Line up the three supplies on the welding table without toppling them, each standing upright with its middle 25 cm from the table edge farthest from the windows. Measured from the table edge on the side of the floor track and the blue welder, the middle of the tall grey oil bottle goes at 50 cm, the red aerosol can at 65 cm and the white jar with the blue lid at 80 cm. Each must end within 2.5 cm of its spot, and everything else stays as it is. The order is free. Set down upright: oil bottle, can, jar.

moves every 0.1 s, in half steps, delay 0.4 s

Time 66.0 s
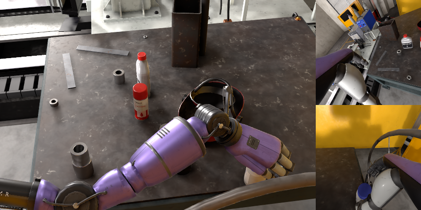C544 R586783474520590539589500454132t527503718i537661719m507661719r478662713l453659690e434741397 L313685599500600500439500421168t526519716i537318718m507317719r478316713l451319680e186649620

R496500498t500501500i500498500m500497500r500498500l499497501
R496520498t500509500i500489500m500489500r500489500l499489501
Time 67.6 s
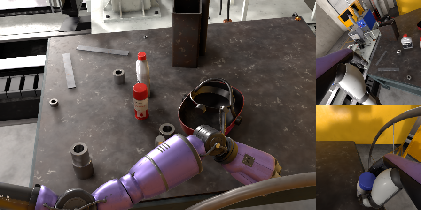C544 R586806474520590539589500454075t527528718i537631720m507627720r478624713l452626691e432750398 L313685599500600500439500421168t526519716i537318718m507317719r478316713l451319680e186649620

R498486497t501522497
R496468498500500500500
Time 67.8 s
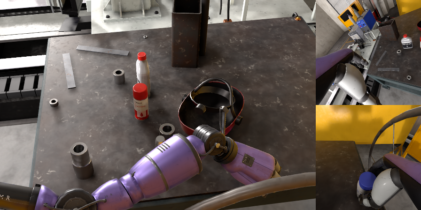C544 R586806474520590539589500454072t527530717i537628719m507628719r478624713l452626691e432750398 L313685599500600500439500421168t526519716i537318718m507317719r478316713l451319680e186649620

R493438497500498500500
R489412497500496500500
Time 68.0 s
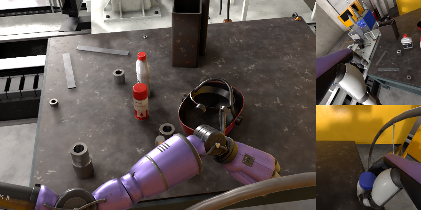C544 R586806474520590539589500454071t527531717i537628719m507628719r478623713l452626691e432750398 L313685599500600500439500421168t526519716i537318718m507317719r478316713l451319680e186649620

R484398500500494500500
R476392507501492502500e514458524
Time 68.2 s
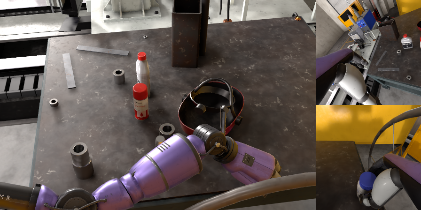C544 R586805474520590539589500454071t527531717i537628719m507628720r478621713l452625691e432750398 L313685599500600500439500421168t526519716i537318718m507317719r478316713l451319680e186649620

R465394512499490503500e513460518
R454396513499488503500
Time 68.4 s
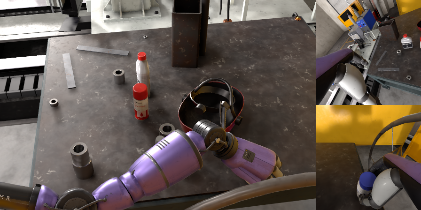C544 R586798474521590539589499454071t527531717i537628719m507628720r478621713l452624691e432749397 L313685599500600500439500421168t526519716i537318718m507317719r478316713l451319680e186649620

R441404519502486503500
R431414525502484503500
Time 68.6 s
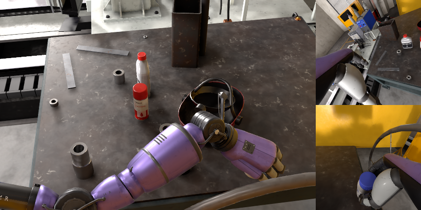C544 R583787475520590539590499456071t527531718i537628719m507628720r478621713l452624691e433746395 L313685599500600500439500421168t526519716i537318718m507317719r478316713l451319680e186649620

R421432528502482503500
R412444532501480506500
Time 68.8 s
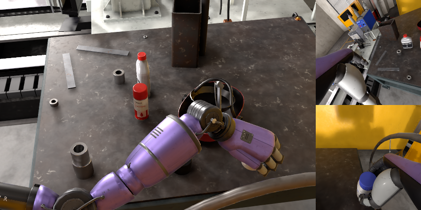C544 R579776477519590539591498459071t527531718i537628719m507627720r478621713l452624691e434742392 L313685599500600500439500421168t526519716i537318718m507317719r478316713l451319680e187649620

R406456533502480508500e501496502
R402466535502480508500e501496502
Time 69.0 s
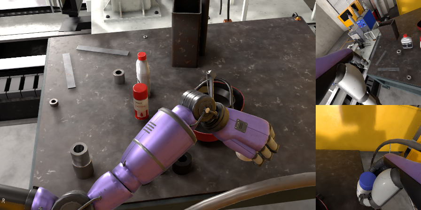C544 R572765479518590540593498463071t527531718i537628719m507627720r478621713l452624691e434741389 L313685599500600500439500421168t526519716i537318718m507317719r478316713l451319680e187649619

R402476535500478507500
R400484536500478507500
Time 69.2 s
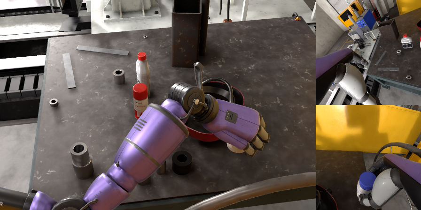C544 R563759483517590541595497468071t527531718i537628719m507627720r478621713l452624691e433740385 L313685599500600500439500421168t526519716i537318718m507317719r478316713l451319680e187649619

R400490536501478509500
R399490537501478509500
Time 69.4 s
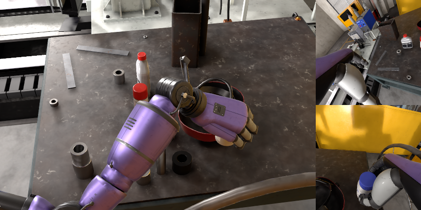C544 R552754488515590542596497473071t526531718i537628719m507627720r478621713l452624691e433740380 L313685599499600500439500421168t526519716i537318718m507317719r478316713l451319680e187649619

R399490537500478507500e502508515
R399490537500478507500
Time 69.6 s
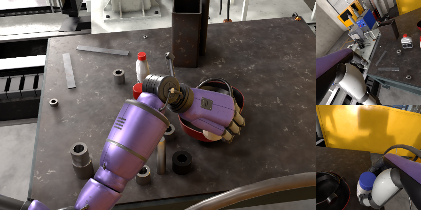C544 R541752492512590542598496480071t526531718i537628719m507627720r478621713l452624691e432740376 L313685599500600500439500421168t526519716i537318718m507317719r478316713l451319680e187649619

R399490537500478507500
R399490537500478507500
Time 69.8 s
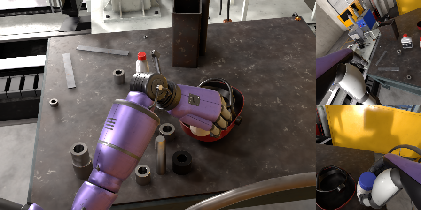C544 R530752497509590543599497487071t526531718i537628719m507627720r478621713l452624691e431740373 L313685599500600500439500421168t526519716i537318718m507317719r478316713l451319680e187649620

R397492538500480507500
R397490538500480504500
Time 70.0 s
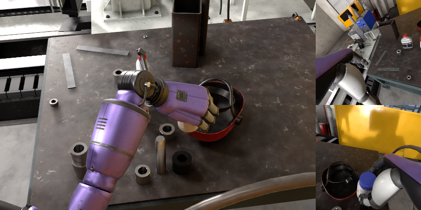C544 R519751501506590543600497494071t526531718i537628719m507627720r478621713l452624691e430740370 L313685599500600500439500421168t526519716i537318718m507317719r478316713l451319680e187649619

R397490538500478504500e506516541
R398490540499478505500e507516543
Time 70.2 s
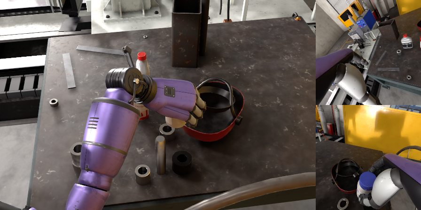C544 R507750506502590543600497501071t526531718i537628719m507627720r478621713l452624691e430741369 L313685599500600500439500421168t526519716i537318718m507317719r478316713l451319680e187649619

R398490540500478507500m501491498
R396490541500480504500
